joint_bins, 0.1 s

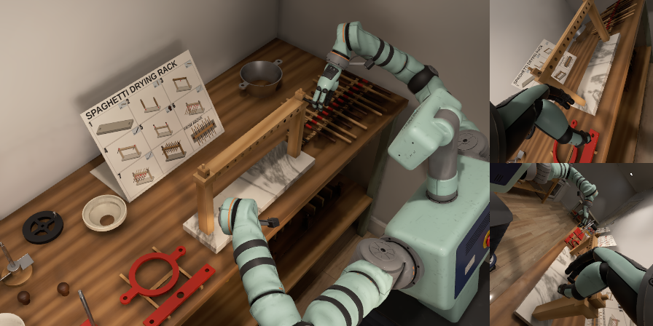R joints 87 63 -32 94 151 -106 2, 510 -143 261, 0 10 -99, 0 99 10, 20, tips 12 23 105, 17 55 105, 4 55 105. L joints 107 118 -78 127 129 -66 22, 438 328 205, 0 0 -100, -86 50 0, 56, tips 12 -5 104, 18 -74 105, 4 -74 106. Torso joints 144. Base. Camera -93 906 1250, 45 -53 -72, -76 -65 1

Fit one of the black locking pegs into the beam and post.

127 129 129 130 128 129 129 62 128 128 128 128 128 128 128 128 128 128 128 128 128 128 128 128 178 128 128 128 128 128 128 128 128 128 128 128 128 128
